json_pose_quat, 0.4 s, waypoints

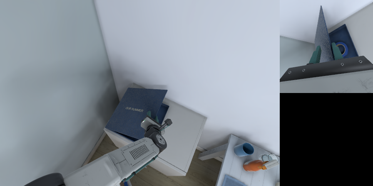R 462 -555 219, 68 -38 -63, -72 -52 -46, 36. Camera 239 -365 1048, 40 -20 -89, -44 -90 1
{"arm": {"position": [0.462, -0.555, 0.219], "rotation": [0.028, -0.758, 0.490, -0.431], "gripper": 0.036}}

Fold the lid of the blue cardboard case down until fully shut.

{"arm": {"position": [0.437, -0.591, 0.133], "rotation": [0.136, -0.758, 0.480, -0.421]}}
